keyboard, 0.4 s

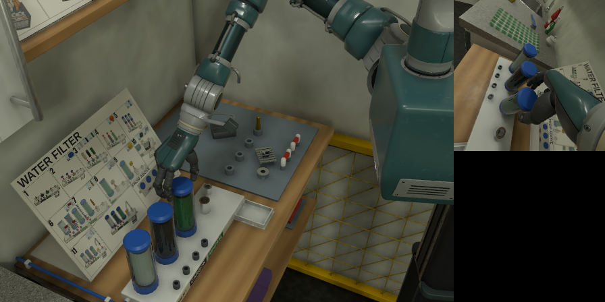R -121 778 814, 0 100 0, -69 0 -72, 67, tips 15 6 124, 24 88 126, 6 88 126, -10 40 66, -21 39 59. Base. Camera 962, -1 64 77, 100 2 0

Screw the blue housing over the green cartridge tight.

> a1 q10 j1
